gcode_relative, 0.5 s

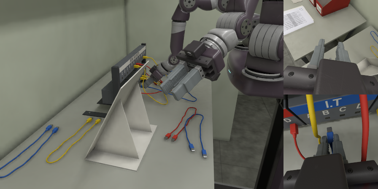R 550 -150 89, 69 -1 -72, 0 -100 0, 14. L 320 526 364, 55 64 -53, 76 -65 -1, 29. Base. Camera 263 987 563, 24 -88 -41, -97 -26 -1

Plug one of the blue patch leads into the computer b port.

T1 G91 G1 X12.0 Y1.0 Z-0.5 A0.0 B0.0 C0.0 S0.0
